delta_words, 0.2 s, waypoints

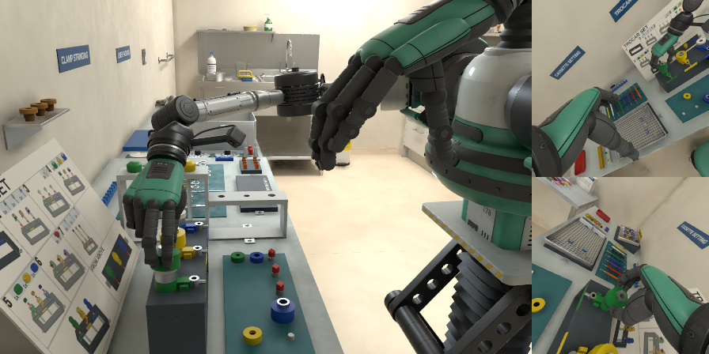R -138 312 568, -3 98 -19, -3 -19 -98, 32, tips 15 23 124, 25 71 125, 5 70 125, -10 43 56, -22 42 50. L 111 104 392, 0 100 0, 99 0 11, 96, tips 15 12 123, 21 -106 124, 4 -106 125, -13 -107 122, -28 -104 102. Base. Camera 483, 1 32 95, 100 -2 0

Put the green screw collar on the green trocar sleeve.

R down 3 away 1 tipaway 5 cw 1 close 15t504531489i497482495m501485495r500500500l500500501 L right 0 B500500500
